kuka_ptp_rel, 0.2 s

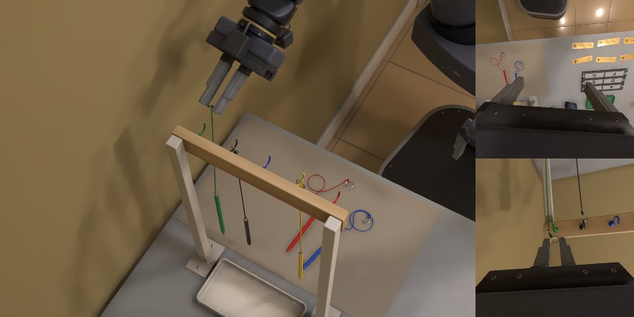R joints 2 40 29 41 -51 47 13, 769 -231 493, 87 3 -50, -3 100 0, 17. L joints -21 28 -3 73 -18 85 21, 504 140 326, 0 0 -100, 0 100 0, 110. Torso joints 578. Camera 1180 263 1422, -33 -37 -87, -66 75 -6

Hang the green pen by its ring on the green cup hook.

R: PTP_REL {A1 -0.05, A2 0.95, A3 0.21, A4 -1.90, A5 0.28, A6 0.61, A7 -1.24}
R: GRIP(12.9)
